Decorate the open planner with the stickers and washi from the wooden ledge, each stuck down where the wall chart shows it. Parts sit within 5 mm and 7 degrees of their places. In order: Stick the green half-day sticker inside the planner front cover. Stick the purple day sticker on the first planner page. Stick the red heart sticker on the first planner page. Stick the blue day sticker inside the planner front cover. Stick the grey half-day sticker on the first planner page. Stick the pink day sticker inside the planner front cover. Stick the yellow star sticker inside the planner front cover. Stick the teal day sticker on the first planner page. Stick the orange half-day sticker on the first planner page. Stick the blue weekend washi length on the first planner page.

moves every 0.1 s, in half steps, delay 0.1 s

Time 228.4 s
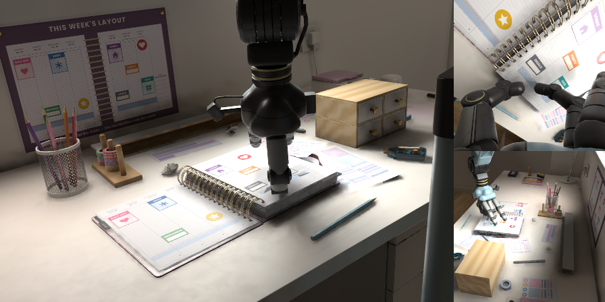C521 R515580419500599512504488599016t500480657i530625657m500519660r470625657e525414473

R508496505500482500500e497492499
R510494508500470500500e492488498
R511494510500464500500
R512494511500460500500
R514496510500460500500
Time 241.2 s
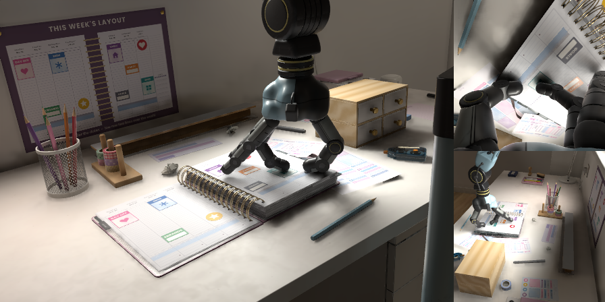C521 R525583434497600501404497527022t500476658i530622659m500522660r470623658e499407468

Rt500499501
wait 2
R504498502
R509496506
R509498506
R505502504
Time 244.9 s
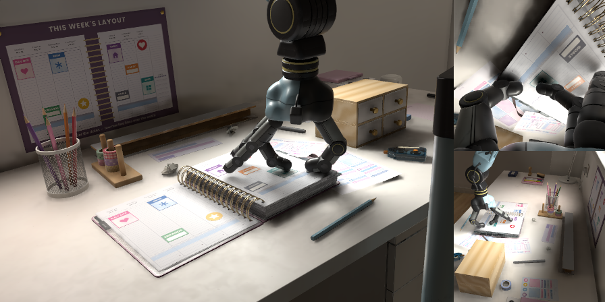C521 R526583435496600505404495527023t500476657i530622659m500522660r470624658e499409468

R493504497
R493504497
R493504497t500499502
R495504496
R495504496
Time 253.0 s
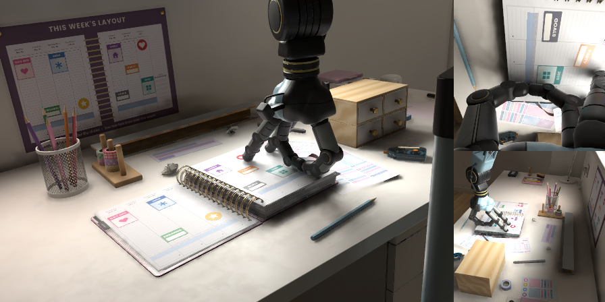C521 R528583433500600501439499579000t500488655i530620661m500507656r470619662e517406472

Ri500507494r500506495
Rt500497502i500504497m500503502
R500500500500500500500i500501499m500503502r500499501
Rt500496502m500504502
Rt500497502m500504502
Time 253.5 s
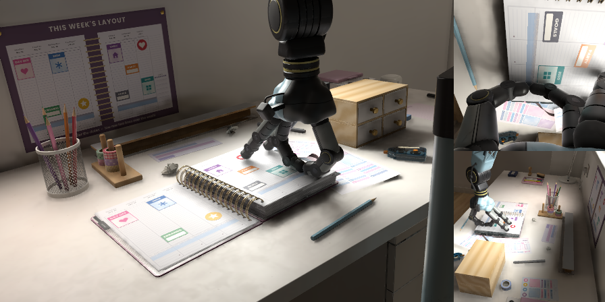C521 R529583433500600500439500579002t500486657i530625657m500511659r470625657e517406472

Rt500497502
Rm500503502
hold
R500504500
R498508501499500498500t500498502
hold
R498508501m500503502
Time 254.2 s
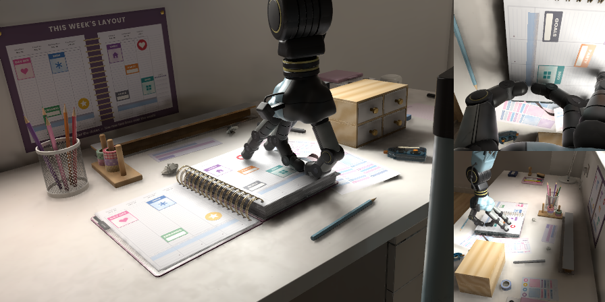C521 R529583433501600499439501579004t500485657i530625657m500513659r470625657e516406472

hold
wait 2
R498506501497498499500t500498503m500503503
hold
R498504501499500498500
R498504501499500498500
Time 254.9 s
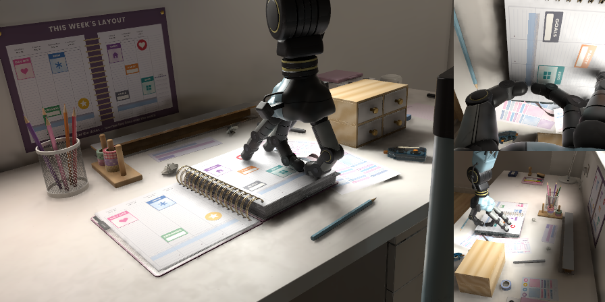C521 R529583433501600498438502579004t500485658i530625657m500513660r470625657e515405471

R498502501496500498500
R498502501496500498500
R498500501498500497500r500501499
R498500501498500497500t500499501m500503502
R498500501495500496500i500500501
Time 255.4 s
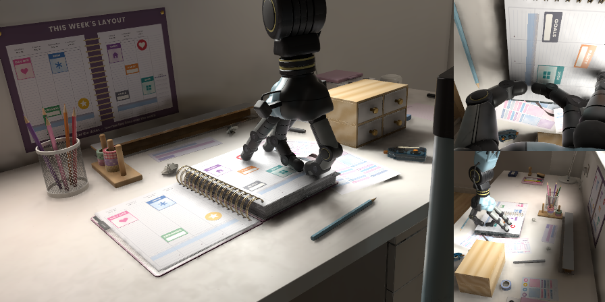C521 R528583433503600496438505579006t500484660i530625656m500514661r470625656e513404471

R500498500
Rt500501499r500499501
R500500500t500501498m500499499
Ri500498502m500498498
Rt500501499i500498502r500499500
Ri500498502m500498499
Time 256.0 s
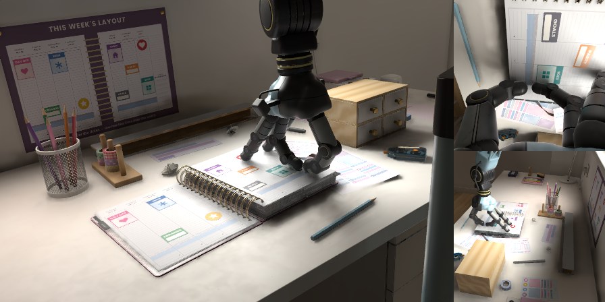C521 R528582433504600495438507579006t500485658i530625657m500514660r470625657e512403471

R502500499496500498500r500499500
R502500499495500496500r500498502
R500498500495500496500r500501499
R500498500495500496500i500498501
R500500500495500496500r500499501
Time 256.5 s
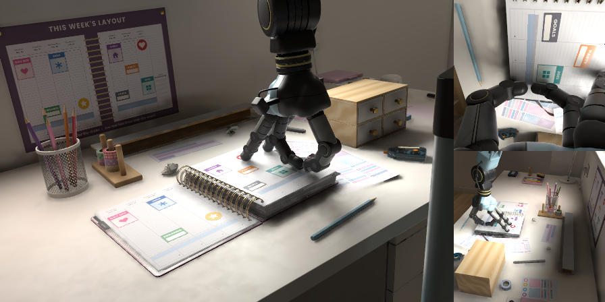C521 R529581433505600493438509578004t500485658i530625657m500513660r470625656e511402470

R500500500495500496500i500497502r500501500
Ri500495503
Ri500495503r500498502
Ri500495503r500498502
Ri500495503
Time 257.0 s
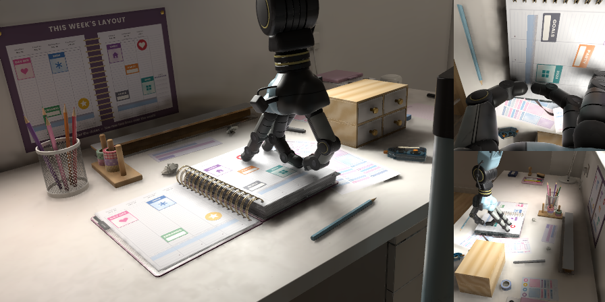C521 R528581433505600492438510578004t500485658i530623659m500513660r470625657e511402470

R500504496498500497500t500499500i500502497m500502500
R496504493503500501500t500495500i500502496m500505500
R490504488508500505500i500503495m500505500
R482504483508500505500i500504494
R475504480507500503500i500505494
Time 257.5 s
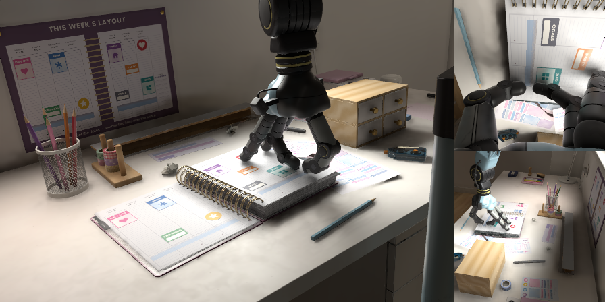C521 R526582431502600497439504579013t500481658i530621660m500517660r470625657e512404471

R472502478504500502500i500503497
R473502477504500502500
R481504486
R490506492i500503497
R496506498i500503497
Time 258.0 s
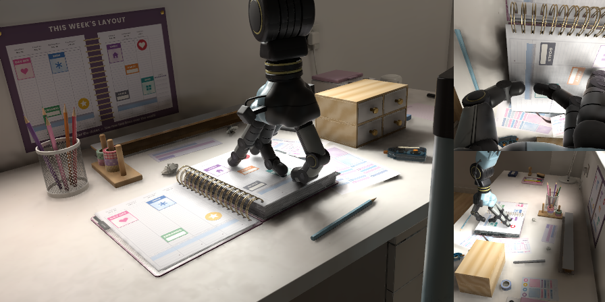C521 R521583427501600499439501579014t500480658i530620661m500518660r470625657e506407470

R499506498i500501500
R500506500i500501499
R500508500
Ri500504496
Rt500501500i500504496m500499500
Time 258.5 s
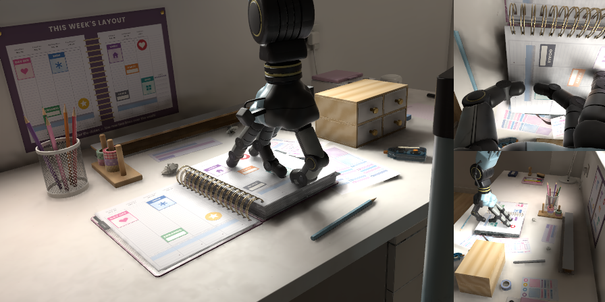C521 R521583427500600500439501579014t500480657i530622659m500518659r470625657e507407470

Rt500504501i500503497m500496501
hold
Rt500504501m500496501
Rt500499501m500496501
Rt500498500m500496501
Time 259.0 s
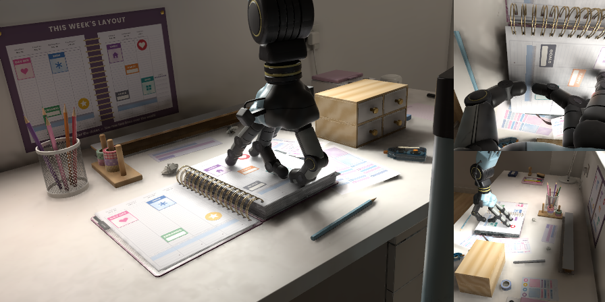C521 R521583427501600499439501579008t500482658i530625656m500514660r470625657e506407470

Rt500501499i500499502m500497499r500499501
Rt500505498i500495504m500494497r500496504
Rt500508497i500493506m500491495r500491507
Ri500493506r500491507
Ri500492506m500490495r500492506
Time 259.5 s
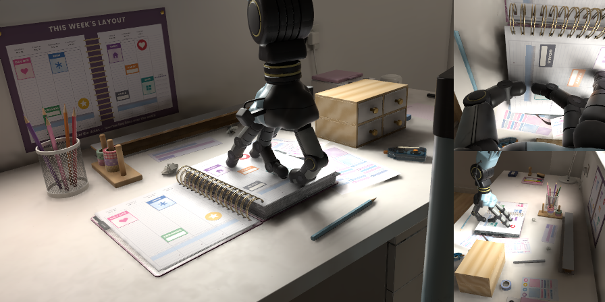C521 R521583427500600500439501579008t500482657i530621660m500513659r470620661e506407470

Ri500492506r500492506
hold
Ri500492506r500492506
hold
hold
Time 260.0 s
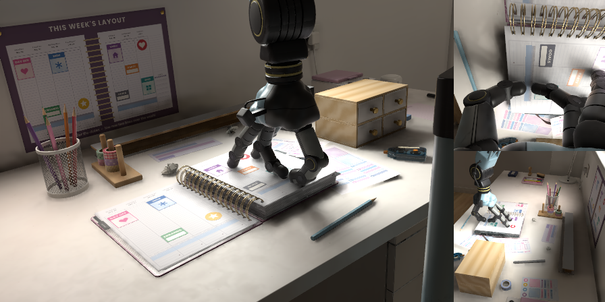C521 R521583427500600501439499579007t500482658i530618663m500513660r470617663e507408470

R502506499i500492506r500492506
R502504499
hold
R502502499497500499500
R502500499
R502498499t500508496i500492505m500490495r500492505
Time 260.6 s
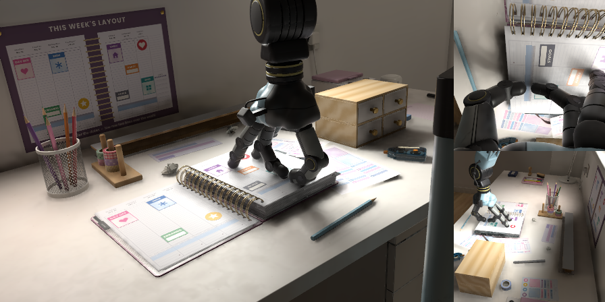C521 R521583427499600501439498579001t500483658i530615665m500507657r470615665e509408470

R501496502498500497500t500508496i500492505m500495499r500492505
R502496499i500492505r500492505
R502498499t500506498i500492505r500492505
R502498499t500506497i500492505m500494498r500492505
Rt500507497i500492505r500492505
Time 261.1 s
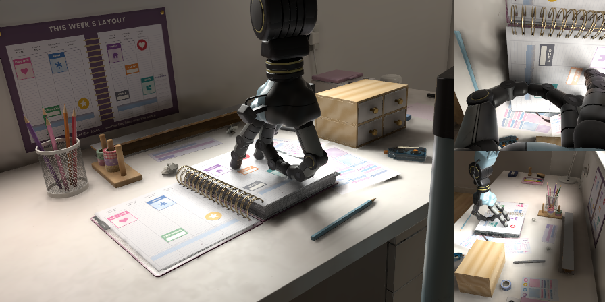C521 R521582427499600501439499579000t500487657i530609669m500506656r470609669e508406470

Rt500506497i500492505m500495498r500492505
Rt500501499i500492505m500501501r500492505
R500500500500500500500t500500499m500502502r500494503
Ri500497501r500499500
Ri500501499r500502498
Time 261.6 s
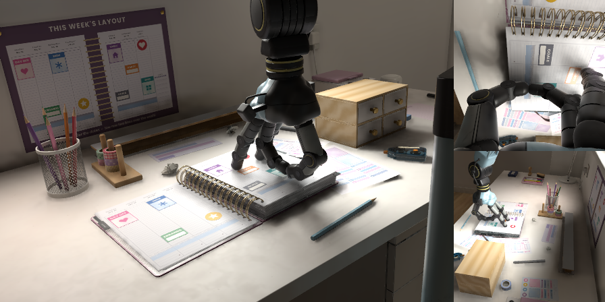C521 R520581427498600502439497579000t500487657i530603673m500507658r470603673e508406470

Ri500504497r500505497
Ri500504497r500505497
Rt500504498i500504497m500496498
R503502501496500498500t500506497i500499501m500492496r500499501
Ri500493504m500493496r500492505
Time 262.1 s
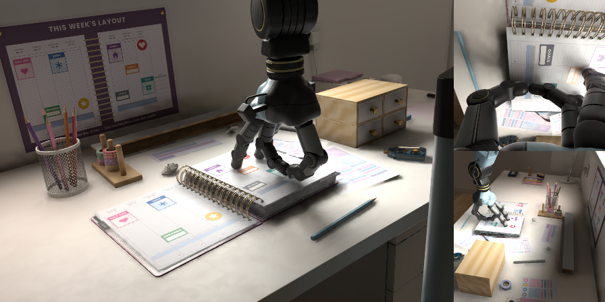C521 R521581427499600501439499579000t500488657i530608669m500507658r470609669e508406470

Rt500501500i500492505m500499500r500492505
Rt500499500i500492505m500501501r500494503
Ri500498502m500501501r500498501
Ri500501500r500501499
R501502497498502497500i500502498m500501500r500502498
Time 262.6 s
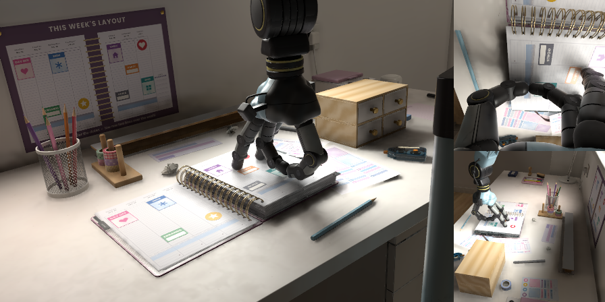C521 R521581427499600501438499579000t500487657i530606671m500508659r470606671e508406470

R495502496499504498500t500497500i500504497m500505500r500506496
R490502495500508500500t500493501i500512491m500509501r500510493
R490500495501508502500t500492501m500510501r500517488
R487500491501506502500i500513490
R478502483t500497500i500509493
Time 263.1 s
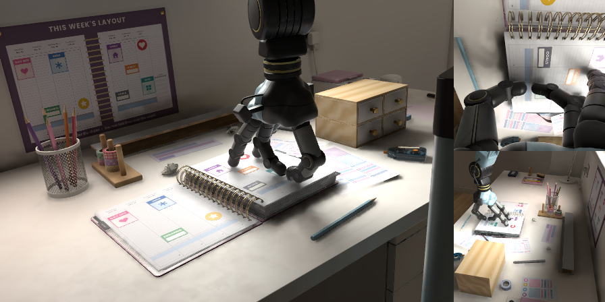C521 R519581426498600502443498582014t500480658i530618662m500518660r470623659e508406470

R471504476m500501500
R469502474
R475504480
R486506490
R492506495
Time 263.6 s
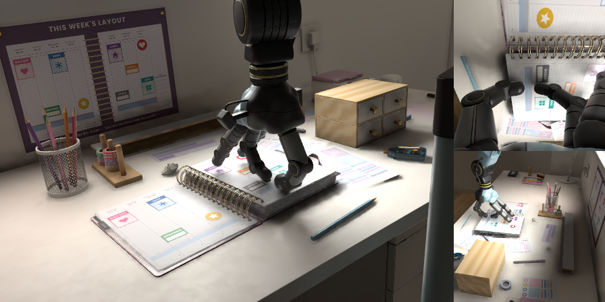C521 R512582420498600502443498582016t500479658i530625657m500519660r470625657e500409469

R497504499
R500504500
R500504500
R500506500
Rt500500501
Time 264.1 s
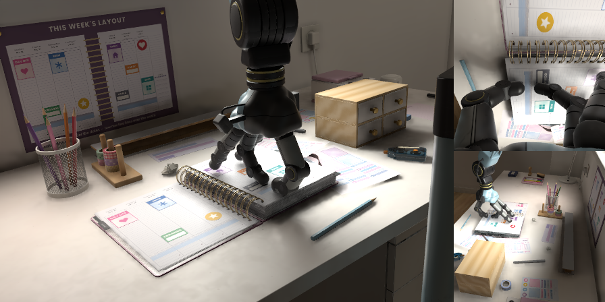C521 R512583420499600502443498582016t500479657i530625657m500519660r470625657e500410468

hold
R498504504
hold
R496504505t500500502m500500501
R494504506
R495504508
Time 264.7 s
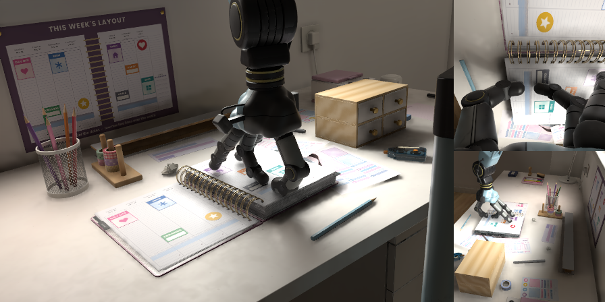C521 R512583421499600501443498582016t500479657i530625657m500518660r470625657e499410468

R495504508
R495504508503500501500
R495506508
Rt500502501
hold
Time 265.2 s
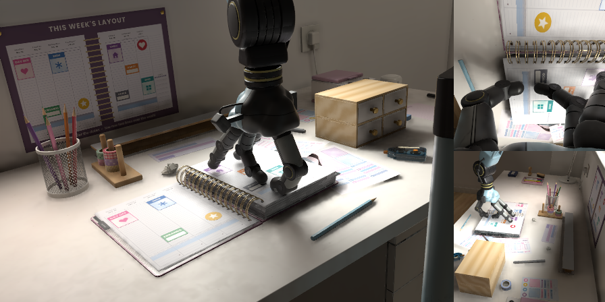C521 R511583421499600501443498582017t500478658i530625657m500518661r470625657e499409468

hold
R495506508
Rt500503501
R495504508t500503500
hold
Rt500502500
R498502504
